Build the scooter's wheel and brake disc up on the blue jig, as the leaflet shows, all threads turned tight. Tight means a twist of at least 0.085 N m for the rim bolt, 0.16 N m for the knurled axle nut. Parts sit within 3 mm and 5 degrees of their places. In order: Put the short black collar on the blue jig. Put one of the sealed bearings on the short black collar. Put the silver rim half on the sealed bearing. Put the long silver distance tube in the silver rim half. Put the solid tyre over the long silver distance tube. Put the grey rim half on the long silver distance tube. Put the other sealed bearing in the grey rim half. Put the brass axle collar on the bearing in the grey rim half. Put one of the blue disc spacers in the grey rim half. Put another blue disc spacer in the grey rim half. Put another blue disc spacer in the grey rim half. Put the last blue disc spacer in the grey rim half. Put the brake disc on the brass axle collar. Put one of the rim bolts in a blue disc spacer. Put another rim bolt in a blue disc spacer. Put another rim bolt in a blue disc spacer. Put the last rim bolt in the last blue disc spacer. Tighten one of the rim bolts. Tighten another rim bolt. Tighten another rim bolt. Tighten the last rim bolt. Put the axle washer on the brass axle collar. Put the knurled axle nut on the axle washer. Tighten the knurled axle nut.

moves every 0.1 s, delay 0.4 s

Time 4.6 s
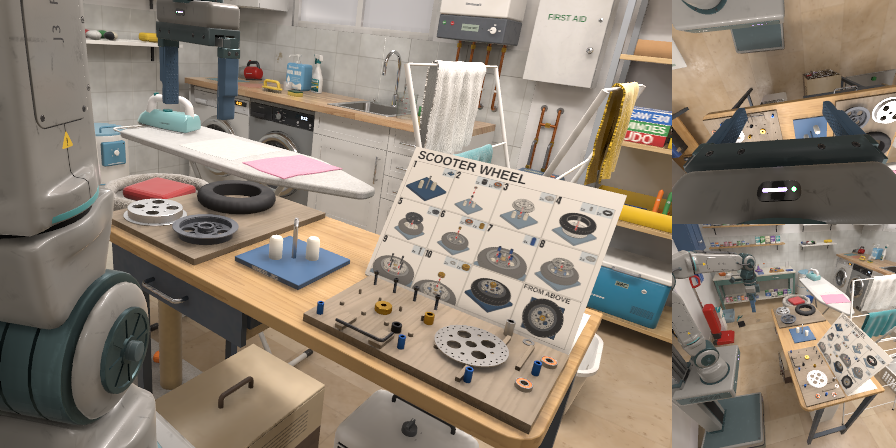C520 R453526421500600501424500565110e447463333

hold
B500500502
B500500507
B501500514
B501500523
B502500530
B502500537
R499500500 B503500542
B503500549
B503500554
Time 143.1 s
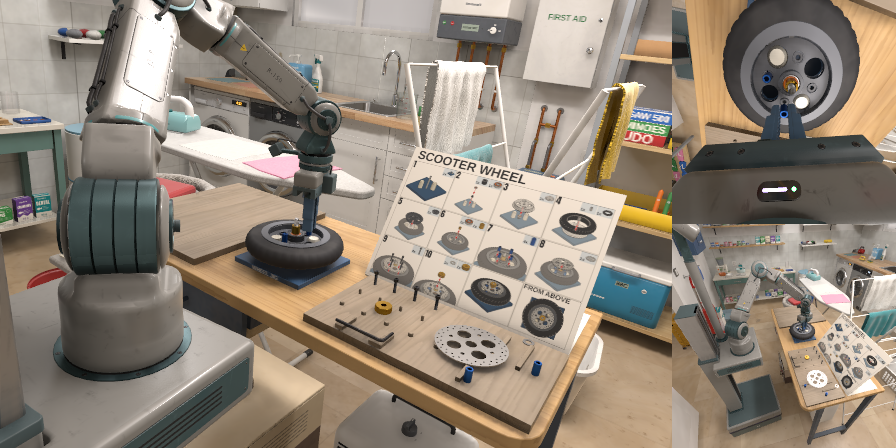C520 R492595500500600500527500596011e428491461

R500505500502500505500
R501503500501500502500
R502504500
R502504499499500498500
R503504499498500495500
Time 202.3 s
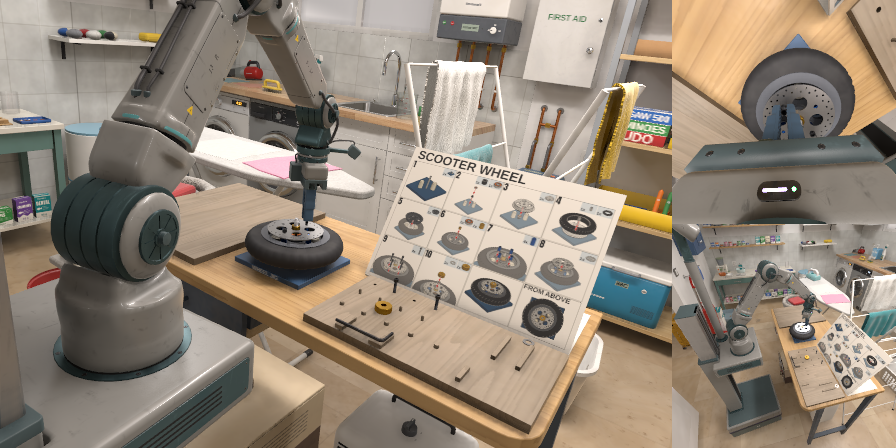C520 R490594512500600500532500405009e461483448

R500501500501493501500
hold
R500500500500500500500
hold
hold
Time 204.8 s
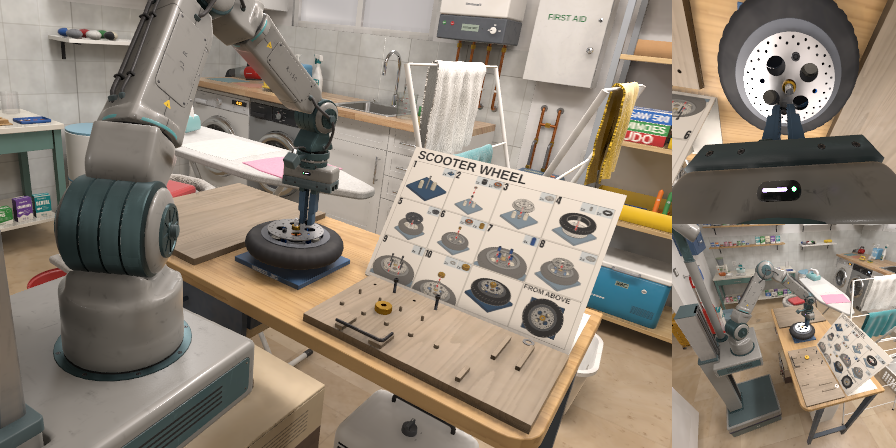C520 R490596512500600500411500546009e442488458

R500500500500558499500
R500500500499558499500e481514511
R500500500500558500500
R500500500500558500500e482516510
R500500500500558500500
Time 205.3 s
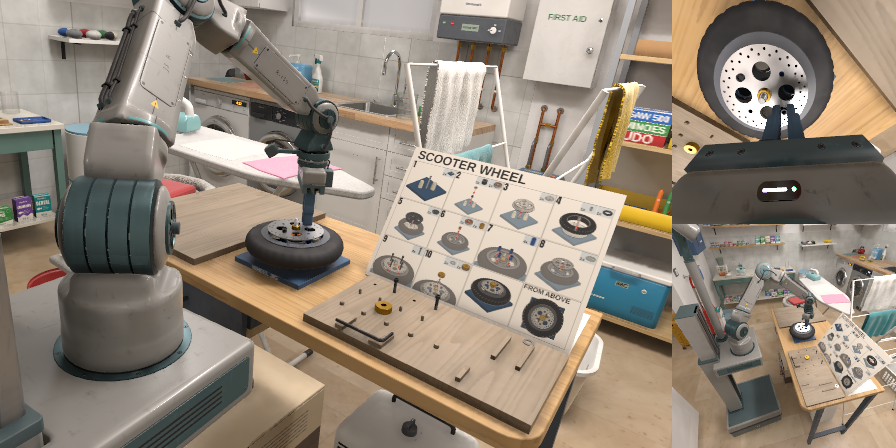C520 R490597512500600500494500600009e433493463

R500500500500558499500
R500500500500558499500e484518510
R501500500500558500500
R501500500500558500500
R500500499500558499500e487519509
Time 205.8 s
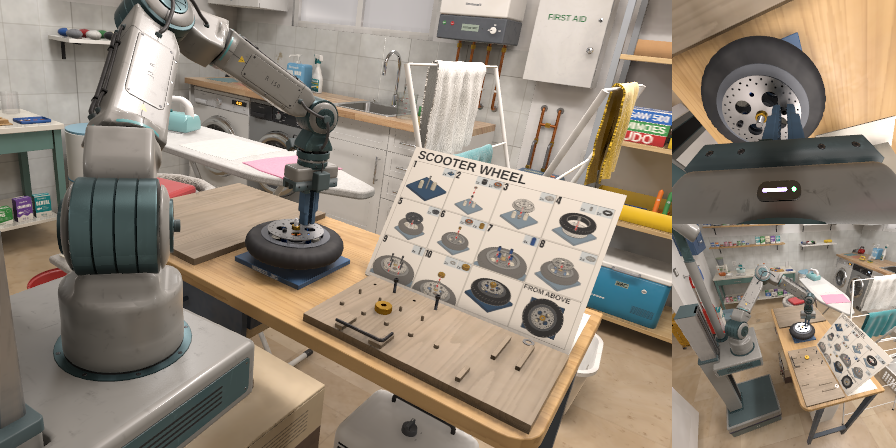C520 R490597512500600500583500556009e425500468

R500500499499558499500
R500500500499554500500
R501500500500535500500
R500500500500514500500
hold
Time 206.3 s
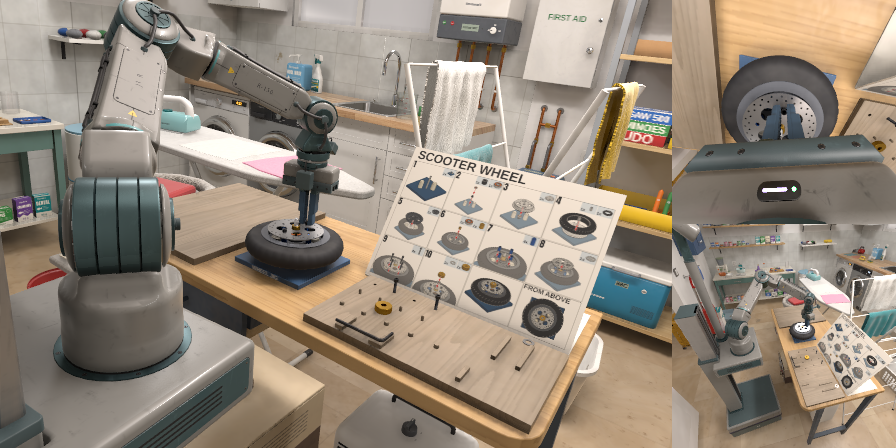C520 R490597512500600500590500457009e417509472

hold
R500500499500501500510
R500500499500501500507
hold
hold
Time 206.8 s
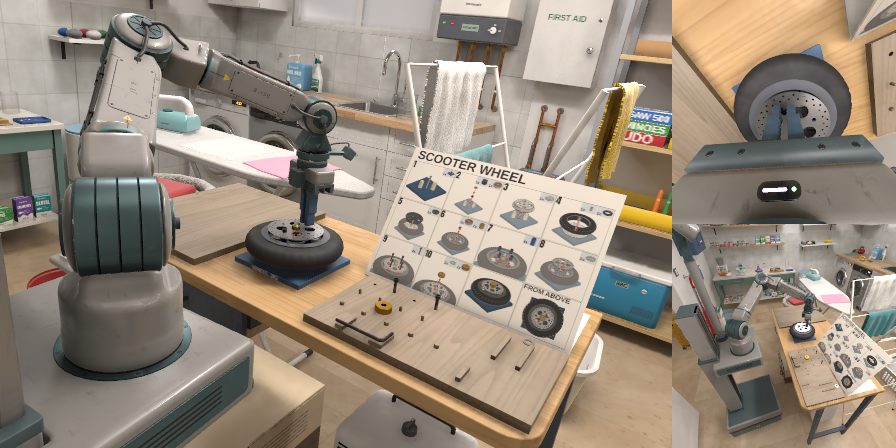C520 R490597512500600500557500418009e415514474

R501499500
R501492500
R503486498500498500500e500496497
R510487492500488500500
R519493485500476500505
